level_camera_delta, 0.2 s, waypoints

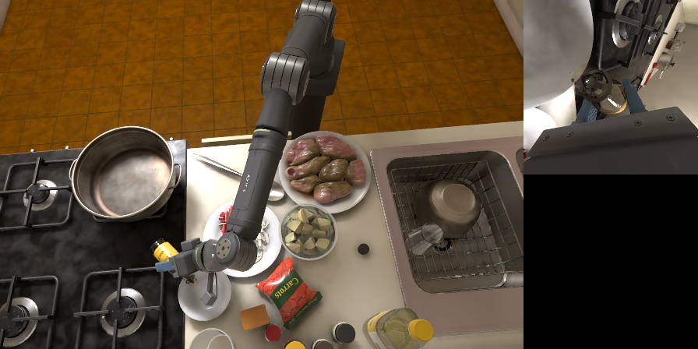R -255 873 166, -80 60 2, -54 -70 -46, 45. Camera 1830, -3 91 42, 100 3 0

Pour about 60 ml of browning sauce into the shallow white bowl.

R500500500504500505497
